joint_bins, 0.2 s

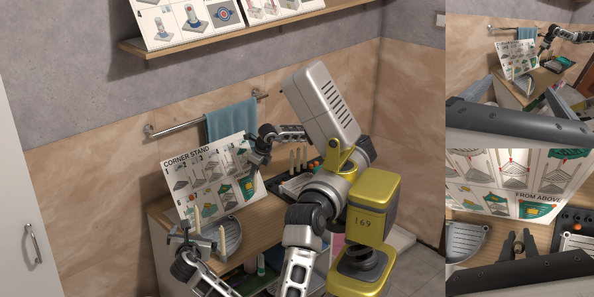R joints 63 53 -61 113 -118 91 52, 476 -233 167, 33 0 -94, 1 -100 1, 17. L joints -19 50 44 116 -56 76 -64, 356 320 293, 48 -84 -24, -88 -45 -17, 110. Torso joints 410. Base. Camera -363 1192 1171, 50 -73 -47, -84 -54 -6

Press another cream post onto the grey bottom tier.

130 103 121 123 120 132 133 0 128 128 128 128 128 128 128 255 128 128 128 128
